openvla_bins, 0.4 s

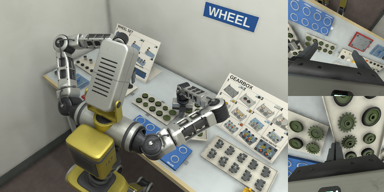R 218 116 1338, 4 73 68, 99 6 -13, 2. L -106 -98 1185, 0 73 68, -86 -35 37, 110. Base. Camera 1045, 0 -73 -68

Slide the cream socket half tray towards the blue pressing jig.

127 137 138 128 128 128 0 128 128 128 128 128 128 255 128 128 128
